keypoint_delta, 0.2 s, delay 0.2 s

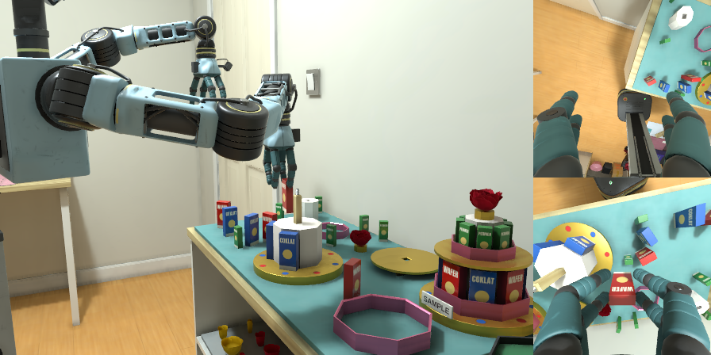R 28 208 1109, 2 100 2, -24 -1 97, 28, tips 19 -22 131, 19 22 131, -19 25 132, -19 -25 132. L -180 27 1438, 0 100 0, 63 0 -78, 112, tips 19 66 131, 19 -66 131, -19 -66 131, -19 66 131. Base. Camera 398, 0 18 98, 100 2 0

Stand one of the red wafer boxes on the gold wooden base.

R463444391504500495494501501t500500500i500500500m500492498r500508498 L500500500500500500500500500 B500500500
